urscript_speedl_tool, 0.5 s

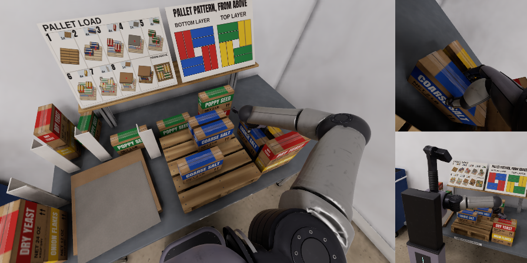R 276 624 468, 0 100 -1, 93 0 38, 51, tips 14 9 105, 17 72 106, 3 72 105, -11 72 102. Base. Head -23 53. Camera 730, 0 80 60, 100 0 0

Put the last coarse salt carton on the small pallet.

speedl(in_tool([0.001, -0.010, -0.297, -0.01, 0.03, -0.18]), a=5)
rq_move(140)
set_thumb([-0.005, -0.022, 0.012])
set_index([0.000, 0.014, 0.004])
set_middle([-0.002, 0.009, 0.003])
set_ring([0.000, 0.001, 0.002])
set_base([0.000, 0.000, 0.000])
set_head([0.00, 0.00])
